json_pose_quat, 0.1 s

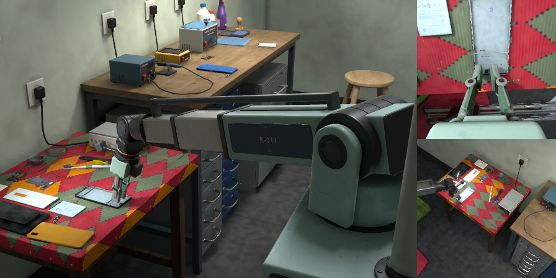R 754 -314 32, 27 0 -96, -5 -100 -1, 15. Base. Camera -46 848 797, 37 -84 -39, -91 -41 0
{"arm": {"position": [0.754, -0.314, 0.032], "rotation": [0.003, -0.990, 0.028, -0.136], "gripper": 0.015}, "base": [0.000, 0.000, 0.000]}

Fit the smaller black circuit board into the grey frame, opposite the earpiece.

{"arm": {"position": [0.762, -0.305, 0.050], "rotation": [0.015, -0.987, -0.084, -0.138]}}
